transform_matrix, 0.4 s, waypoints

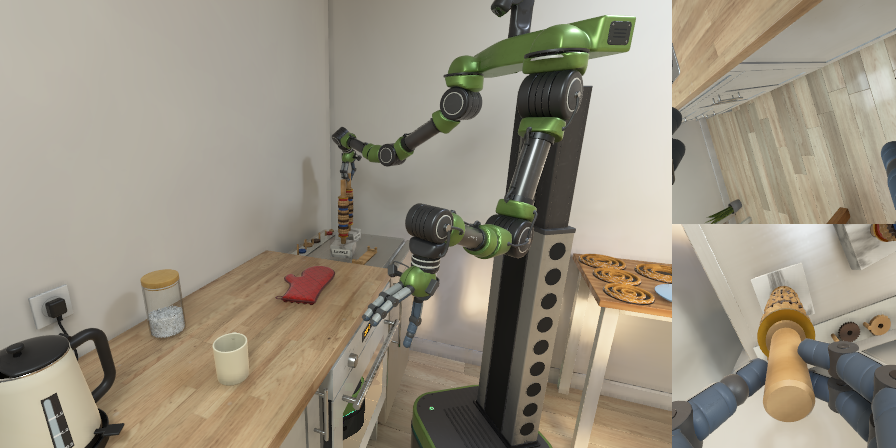R 379 -818 1209, 1 0 -100, 76 64 1, 17, tips 0 -17 144, 12 17 146, -12 17 146. L 583 464 1095, 61 29 -74, -66 -32 -68, 126, tips 0 75 145, 12 -74 147, -12 -74 147. Base. Camera 816 1083 1513, -18 -94 -28, -98 19 -1
right matrix: -0.644 0.765 0.013 0.379 0.765 0.644 -0.005 -0.818 -0.012 0.007 -1.000 1.209; gripper: 0.017; thumb: 0.000 -0.017 0.144; index: 0.012 0.017 0.146; middle: -0.012 0.017 0.146
left matrix: 0.435 -0.662 0.610 0.583 -0.900 -0.322 0.293 0.464 0.003 -0.677 -0.736 1.095; gripper: 0.126; thumb: 0.000 0.075 0.145; index: 0.012 -0.074 0.147; middle: -0.012 -0.074 0.147
base: 0.000 0.000 0.000

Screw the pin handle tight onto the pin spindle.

right matrix: -0.948 0.317 0.002 0.380 0.317 0.948 0.004 -0.819 0.000 0.004 -1.000 1.212; gripper: 0.024; thumb: 0.000 -0.021 0.145; index: 0.012 0.019 0.146; middle: -0.012 0.018 0.146
left matrix: 0.435 -0.663 0.610 0.583 -0.900 -0.322 0.293 0.463 0.002 -0.676 -0.737 1.096
